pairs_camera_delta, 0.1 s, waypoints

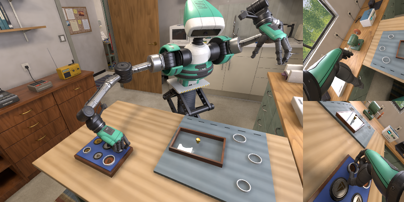R -149 219 701, 9 85 51, 96 7 -28, 21, tips 17 22 107, 17 70 108, 7 45 66, -10 42 59, -22 40 54. L 492 -183 649, 8 87 49, -40 -43 81, 96, tips 15 12 123, 21 -106 124, 4 -106 125, -13 -107 122, -28 -104 102. Base. Camera 564, -8 -87 -49

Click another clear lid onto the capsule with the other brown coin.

R: position x=+1 y=+8 z=+4 rotation rx=-0.8 ry=+0.1 rz=+0.3 grip=-15 thumb thumb_x=+0 thumb_y=+2 thumb_z=-1 index index_x=+1 index_y=-4 index_z=-1 middle middle_x=+0 middle_y=+0 middle_z=+0 ring ring_x=+0 ring_y=+0 ring_z=+0 little little_x=+1 little_y=+0 little_z=-1 | L: position x=+0 y=+0 z=-1 | base forward=-1 left=+0 turn_left=+0.0
